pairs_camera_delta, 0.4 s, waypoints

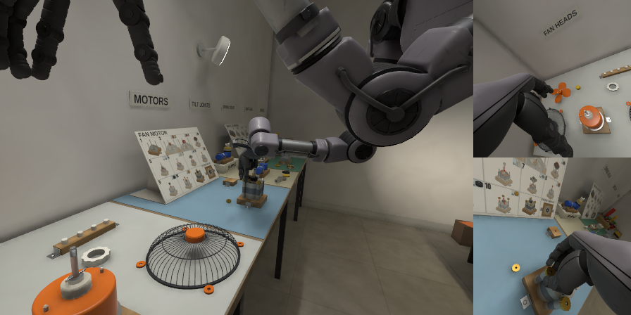R 29 80 889, -6 98 19, -21 -20 96, 17, tips 14 30 124, 22 63 125, 5 62 125, -12 42 56, -28 39 51. L -142 -87 223, -5 98 20, 100 4 5, 96, tips 15 12 123, 26 -105 124, 5 -106 125, -16 -106 122, -40 -102 103. Base. Camera 360, 5 -98 -20

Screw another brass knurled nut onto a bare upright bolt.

R: rotation rx=+1.8 ry=-30.6 rz=-6.4 grip=-1 thumb thumb_x=+0 thumb_y=+1 thumb_z=+0 index index_x=+0 index_y=+1 index_z=+0 middle middle_x=+0 middle_y=+1 middle_z=-1 ring ring_x=+0 ring_y=+0 ring_z=+1 little little_x=+0 little_y=+0 little_z=+1 | L: position x=+0 y=-1 z=+0 | base forward=+0 left=+0 turn_left=+0.0
